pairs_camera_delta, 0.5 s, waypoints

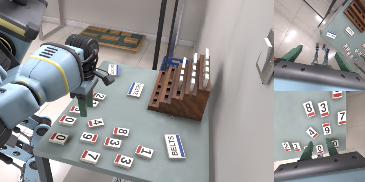R -162 55 764, -6 83 56, -20 54 -82, 43. L -133 -479 1025, -8 81 57, 21 58 -79, 110. Base. Camera 594, 8 -81 -58

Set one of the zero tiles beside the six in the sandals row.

R: position x=-75 y=+55 z=-28 rotation rx=+5.6 ry=-13.8 rz=+18.7 | L: position x=+0 y=+0 z=+0 | base forward=+0 left=+0 turn_left=+0.0
